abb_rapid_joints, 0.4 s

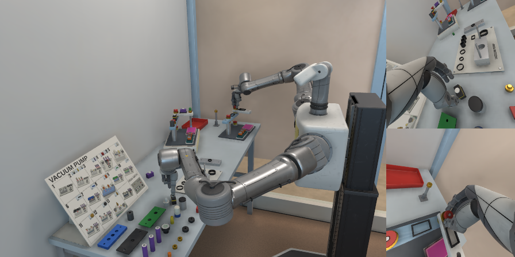R joints 75 108 -92 98 67 -57 78, 525 -756 947, 3 0 -100, 53 -85 1, 18, tips 16 34 133, 26 67 135, 8 68 135, -11 43 67. L joints 62 65 -60 114 84 -53 1, 628 180 851, 0 0 -100, -50 87 0, 48, tips 13 -19 134, 26 -84 135, 7 -83 135, -11 -43 72. Torso joints 597. Base. Camera 145 1240 1583, 31 -88 -36, -95 -31 -5
T_ROB_R: MoveAbsJ [74.8,108.5,-91.5,98.5,67.1,-56.5,78.3], vmax, fine, tool0;
T_ROB_R: g_MoveTo 17.8;
T_ROB_R: Set_thumb [15.9,33.8,133.4];
T_ROB_R: Set_index [25.5,67.4,134.9];
T_ROB_R: Set_middle [7.7,68.2,135.4];
T_ROB_R: Set_ring [-10.7,43.2,66.9];
T_ROB_L: MoveAbsJ [61.6,65.1,-60.2,114.4,84.0,-52.6,0.8], vmax, fine, tool0;
T_ROB_L: g_MoveTo 48.3;
T_ROB_L: Set_thumb [13.4,-18.8,133.6];
T_ROB_L: Set_index [25.6,-83.5,134.9];
T_ROB_L: Set_middle [6.5,-82.9,135.0];
T_ROB_L: Set_ring [-10.9,-43.5,71.8];
Set_torso [597.2];
Set_base [0.0,0.0,0.0];

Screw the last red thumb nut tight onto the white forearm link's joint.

T_ROB_R: MoveAbsJ [75.6,101.3,-88.9,94.2,67.6,-79.4,104.2], vmax, fine, tool0;
T_ROB_R: g_MoveTo 1.6;
T_ROB_R: Set_thumb [19.5,66.8,118.7];
T_ROB_R: Set_index [22.5,49.5,128.8];
T_ROB_R: Set_middle [5.5,48.0,126.2];
T_ROB_R: Set_ring [-10.6,44.2,62.8];
T_ROB_L: MoveAbsJ [61.6,65.2,-60.1,114.7,83.9,-52.6,1.1], vmax, fine, tool0;
T_ROB_L: Set_thumb [13.4,-19.1,133.7];
T_ROB_L: Set_ring [-10.9,-42.8,71.2];
